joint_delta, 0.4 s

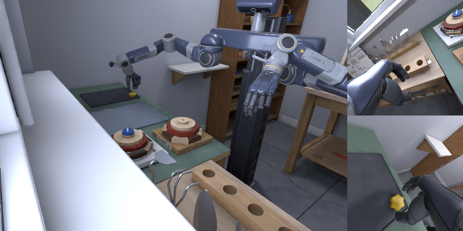R joints 87 96 -113 62 79 -97 132, 236 -685 61, 0 0 -100, -93 -37 0, 56, tips 15 11 124, 24 82 125, 7 82 125, -10 40 66, -21 39 60. L joints 59 94 -59 124 77 -97 61, 412 190 235, 0 0 -100, -100 0 0, 30, tips 15 -24 124, 24 -69 125, 7 -70 125, -10 -40 66, -22 -39 59. Torso joints 482. Base. Camera 1125 443 533, -69 -59 -42, -66 75 4

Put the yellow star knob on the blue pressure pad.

R500491497488494506498501t500500500i500500500m500500500r500500500l500500500 L500500500500500500500501t500500500r500500500l501500500 B500500500
